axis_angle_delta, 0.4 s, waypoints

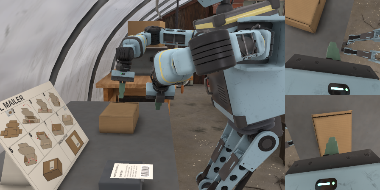R 514 -82 158, 10 24 -97, 100 -1 10, 0. L 351 91 153, 2 -57 -82, -100 2 -4, 0. Base. Camera 453 1086 446, -4 -97 -24, -100 4 0

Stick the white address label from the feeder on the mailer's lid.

right position: 0.2 -0.2 -0.1; rotation: 0.89 0.37 -0.28 0.1
left position: 0.1 -0.2 0.0; rotation: 0.79 0.62 -0.01 0.1
base: -1.1 0.9 1.2
